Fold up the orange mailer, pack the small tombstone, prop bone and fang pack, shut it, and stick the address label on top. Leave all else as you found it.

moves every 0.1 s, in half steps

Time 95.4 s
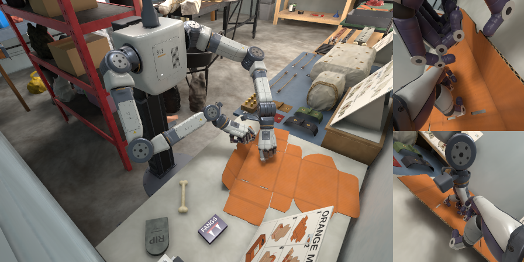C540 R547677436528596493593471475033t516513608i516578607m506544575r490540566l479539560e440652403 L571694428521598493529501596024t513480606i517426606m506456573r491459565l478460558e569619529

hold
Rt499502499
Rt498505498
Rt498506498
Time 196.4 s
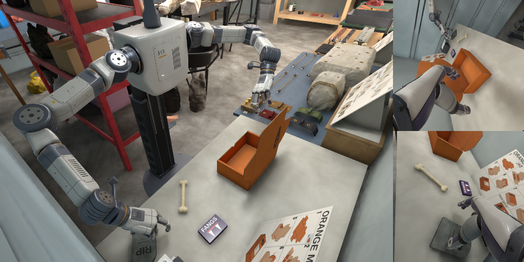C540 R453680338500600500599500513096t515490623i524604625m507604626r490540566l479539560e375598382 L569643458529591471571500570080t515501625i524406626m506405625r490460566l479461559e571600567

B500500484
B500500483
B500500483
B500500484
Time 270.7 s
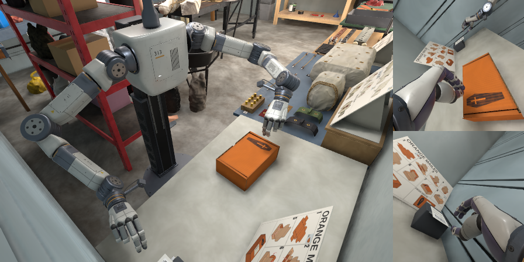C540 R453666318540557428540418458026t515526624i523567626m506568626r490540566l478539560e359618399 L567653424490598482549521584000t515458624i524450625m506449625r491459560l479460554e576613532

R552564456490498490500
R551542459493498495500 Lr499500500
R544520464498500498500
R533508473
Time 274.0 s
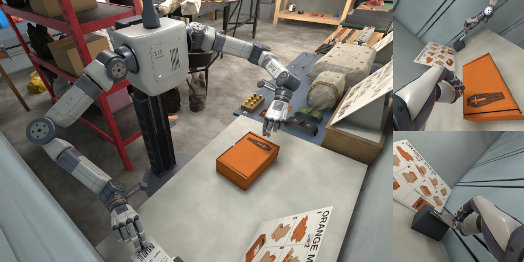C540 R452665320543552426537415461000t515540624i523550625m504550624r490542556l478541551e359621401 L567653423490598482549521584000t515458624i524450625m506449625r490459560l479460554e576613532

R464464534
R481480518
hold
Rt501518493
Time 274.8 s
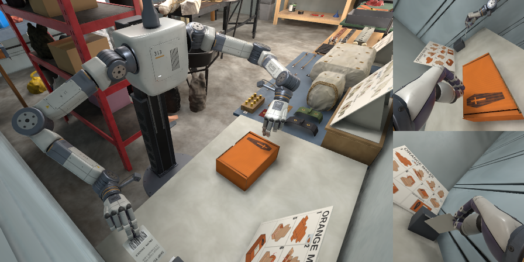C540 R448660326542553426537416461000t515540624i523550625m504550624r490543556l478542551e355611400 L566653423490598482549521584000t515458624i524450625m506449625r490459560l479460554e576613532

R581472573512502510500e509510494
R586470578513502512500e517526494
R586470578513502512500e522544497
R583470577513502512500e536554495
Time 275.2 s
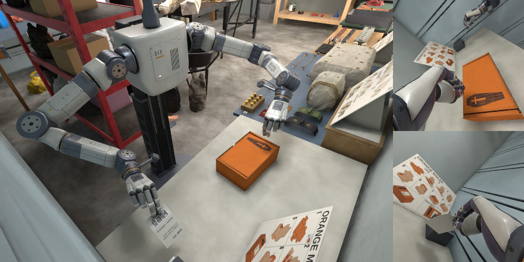C540 R464654341536562430543422454000t515540624i523550625m504550624r490543556l478542551e358616399 L567653424490598482549521584000t515458624i524450625m506449625r490459560l479460554e576613532

R583474577513502512500e547564492
R585472576513502512500
R586472578513502512500t500518492
R584472579513500512500
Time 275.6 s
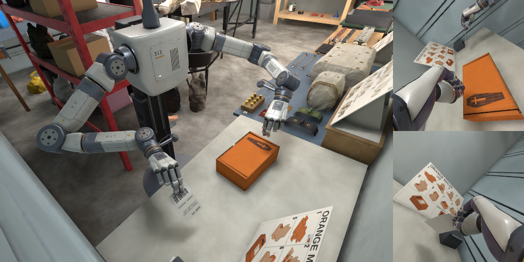C540 R481649357530570436548430446000t515540624i523550625m504550624r490543556l478542551e371631398 L567653423490598482549521584000t515458624i524450625m506449625r490459560l479460554e576613532

R583474577513500512500e609574494
R585476576513502512500e624570495
R586480578e634566505
R586486580503502504500e631562520
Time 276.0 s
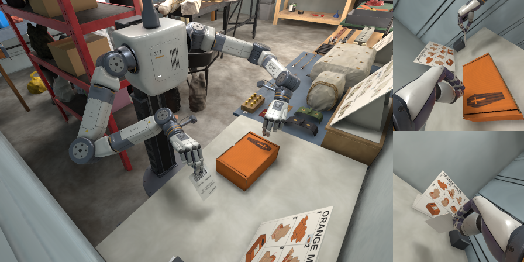C540 R497644373524577441552438441000t515540623i523550625m504550624r490543556l478542551e394645398 L567653423490598482549521584000t515458624i524450625m506449625r490459560l479460554e576613532

R584492580495504497500e619554532
R585498582490504492500e611548544
R583504583485504489500e600542551
R582506581485504487500e595534552 L500500500
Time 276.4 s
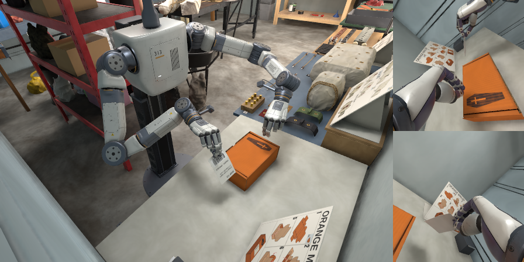C540 R514643390526573436548433443000t515540623i523550625m504550624r490543556l478542551e417655406 L567653423490598482549521584000t515458624i524450625m506449625r490459560l479460554e576613532

R585506582485502487500e593526554
R585508582485502489500t499517493i498489495m501493496e589518555
R582508581485502489500e588512557
R582510581485504487500e584506558
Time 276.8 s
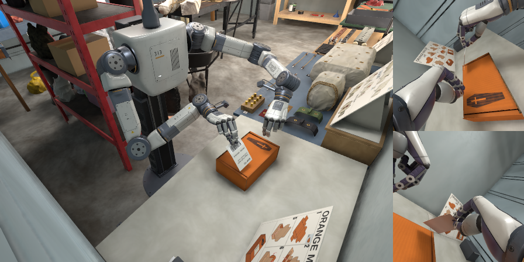C540 R531644406530563429540424449000t515540624i524549625m505550624r490543556l478542551e435659417 L567653423490598482549521584000t515458624i524450625m506449625r490459560l479460554e576613532

R570524569483502487500
R553542550483500487500t499518493i496492496 L498500498
R527556529485500489500 L476514474
R505560515490500490500 L448530446
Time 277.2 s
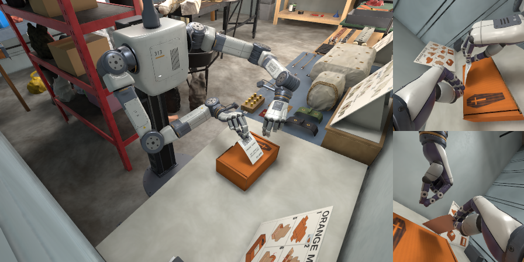C540 R542651417534552422532415458000t514540624i523550625m505550624r490543556l478542551e444661426 L565654422490598482549521585000t515458624i524450625m506449625r490459560l479460554e575613530

R490556510495500495500 L430546427
R484550512 L430550427e481520430
R483542516 L447558452
R484540520e487508507 L470566482
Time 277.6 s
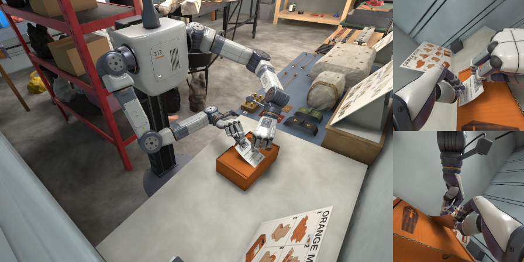C540 R540660419535549420530414460000t514540624i522550625m505550624r490543556l478542551e441663429 L553662409490598482549521584000t515458624i524450625m506449625r490459560l479460554e572618517

R489528515 L488560502
L497548505
L499532504t501496499m500503499r500500501l500500501
L498530502t501489496i498507497m499506496r500499500l501500500
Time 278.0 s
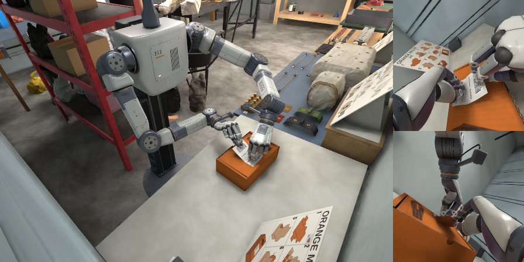C540 R538665422535549420530413460000t514540624i522550625m505551625r490543556l478542551e440663429 L551670409490598481549522584000t515456623i524449626m507449626r490459560l478460555e570622518

Lt502484493i497511496m499510495r500499499l500499499
Lr500499497l500499498
Ll500499498
R502500498500500500500t500511496i499495498m500495498 Lr500499497l500499498
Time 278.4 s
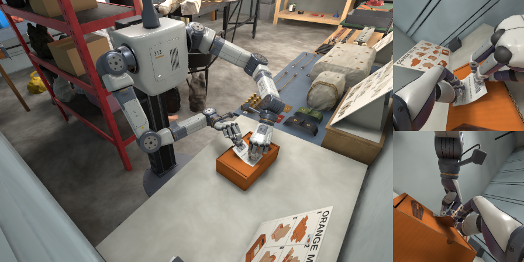C540 R538665422535549420531414460000t514540624i522550625m505551625r490543556l478542551e440663429 L551670409490598481549522584000t516455623i524450626m507450625r490458558l478459553e570622518

Rt500502500i500499500m500499500
Rt500498500i500502500m500502500 Ll500500499
Rt500496500i500505501m500504500 Lr500499499
Rt500493500i500510501m500509500r500499501l500499501
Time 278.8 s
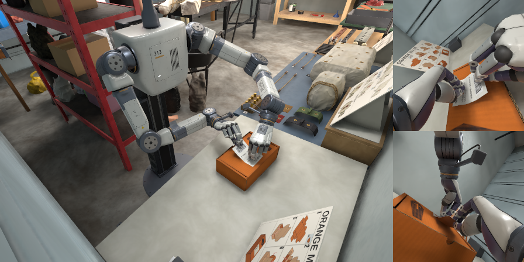C540 R538665422535549420530413460000t514537624i522552625m505553625r490543556l478542551e440663429 L551670409490598480549522584000t516455623i524450626m507450625r490457556l478458552e570622518

Rt501493500i501509500r500499502 Ll501500499
Rt501494500r500498506l500499504
Rt502496500i501503500m501502500r500499504
R496502503m501501500r500497504l501499506
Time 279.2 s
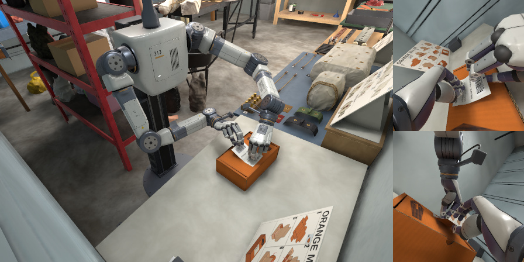C540 R538665422535549420530413460017t514529624i523560625m506561625r490541561l478540554e440663429 L551670409490598480549522584000t516455623i524450626m507450625r490457556l478458551e570622518

R485500515r500498503
R475500528t501491499i500509500m500509500r500499503l501499504 L495526505
R465496538t498491499l500500502 L487520515
R455486538502498500500t496490498i500509500m500509500r500500502 L481516526
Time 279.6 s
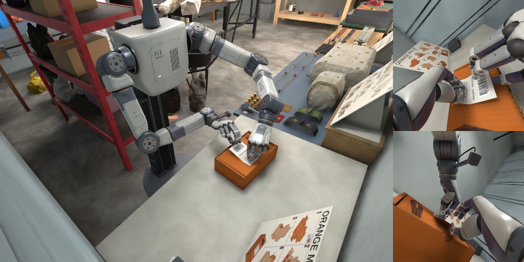C540 R534665425535549420530413460031t520522625i523568625m506568625r490539564l479539559e437665431 L549670409490598481549522584000t517454622i524449626m507451624r490457556l478458551e571622519

R437474523504492501500t495479497i500516500m500516500r500501501 L476514532
R426464487506486499500t498487500i500516500m500516500r500501501e426496448 L467514538
R422466449508482498500t499494501r500501501e405480418 L465514538
R425468424510478498500e394464404 L465514536
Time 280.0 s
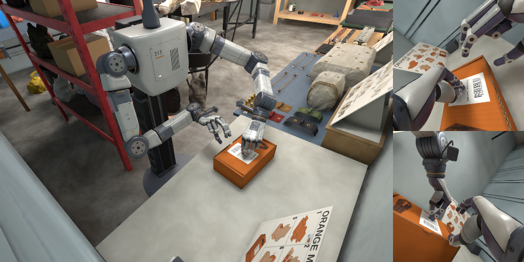C540 R520659424542551425533415460064t515506624i523585626m506585625r490540565l478539559e424664422 L544671416490598481549522584000t516454622i524449626m507451624r490457556l478458551e572622524

R427470413512476498500i500501500e383448402 L465514536
R429470415512476498500e378432405 L465512538
R427470415510476498500e373414410 L465512540
R438472427508480498500e389414429 L470498535
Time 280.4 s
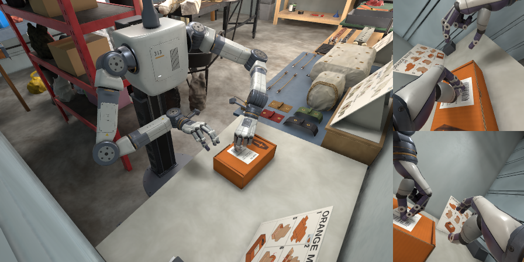C540 R506653408554556438539417459063t514508624i523586625m506586625r490540566l478539559e400651403 L537671422490598481549522584000t516454622i524449626m507451624r490457556l478458551e572621530

R462484457506488499500 L483462526
L501430524502500502500t501488495i498507497m499505497
L522420538t500504500i501492501m500491500r500501502l501501503e518454539
L536434556t499527503i501475501m502473502r500502507l501502507e517454560
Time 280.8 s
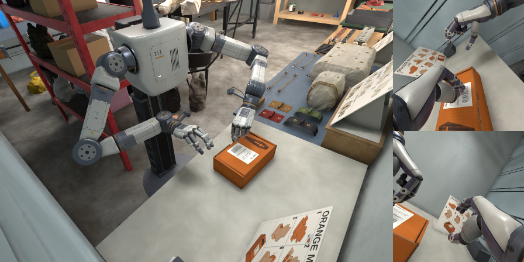C540 R502651402558558443541418459063t514508624i523586625m506586625r490540566l478539559e391644398 L537660428490598482549521585000t516454622i525448626m506449624r490457556l479459551e575616535

R500500500 L544448566t499535502i500471500m501470501r500502506l500502505
L549454569t499531501i499479499m499479500
L552454571i499486498m499486499r500500502l500500502
L550456571i499493499r500500502
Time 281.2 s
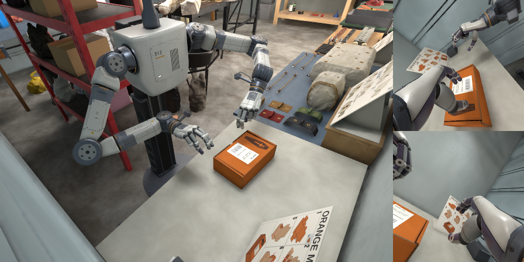C540 R502651402558558442541418459063t514508624i523586625m506586625r490540566l478539559e391644398 L546650442490598482549521585056t515490625i524419626m506419625r490459562l478461557e575608551

L550458573m500496500r500500502
L542464563r500500502l500500502
L526478535
hold
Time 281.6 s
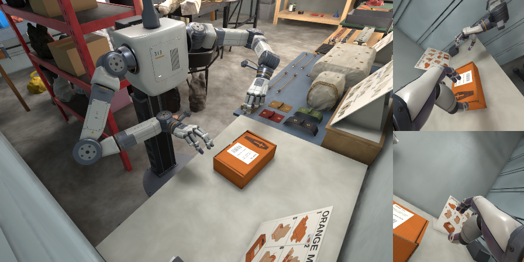C540 R502651402558557442541418459063t514508624i523586625m506586625r490540566l478539559e391644398 L554643454490598482549521585062t515492624i524415625m507415625r490459565l478461559e573603563

Lr500501501
hold
hold
L500500502
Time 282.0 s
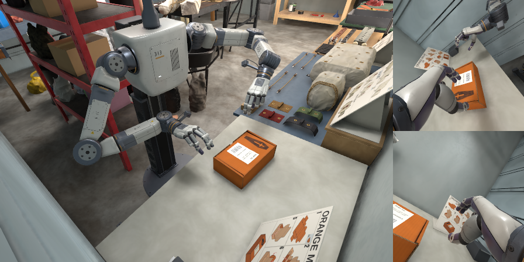C540 R502651402558558442541418459063t514508624i523586625m506586625r490540566l478539559e391644398 L554643454490598482549521585062t515492624i524415625m507415625r490460566l478461560e573603563

hold
hold
hold
hold
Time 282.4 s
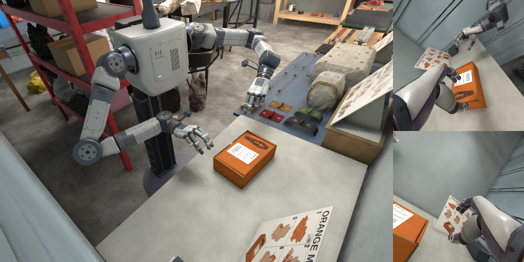C540 R502651402558558442541418459063t514508624i523586625m506586625r490540566l478539559e391644398 L554643454490598482549521585062t515492624i524415625m507415625r490460566l478461560e573603563

hold
hold
hold
hold
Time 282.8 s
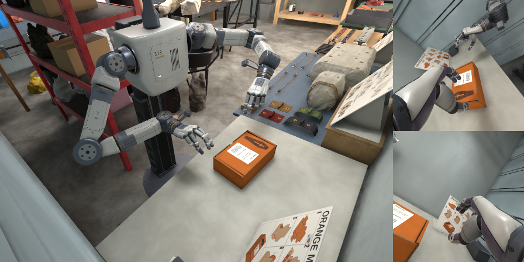C540 R502651402558558442541418459063t514508624i523586625m506586625r490540566l478539559e391644398 L554643454490598482549521585062t515492624i524415625m507415625r490460566l478461560e573603563

done
